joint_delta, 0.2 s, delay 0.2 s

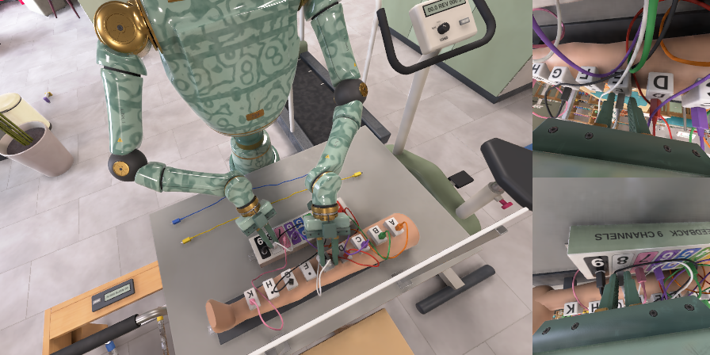R joints 36 32 -79 94 13 -60 87, 467 -105 71, 67 18 -72, -26 97 0, 11. L joints 43 9 -63 67 19 -49 59, 600 6 135, 72 -27 -64, 35 94 -1, 23. Torso joints 471. Base. Camera 716 -163 825, -52 15 -84, 40 91 -9

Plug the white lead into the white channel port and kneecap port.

R520523529583569426483489 L501499499495500504499500 B500500500
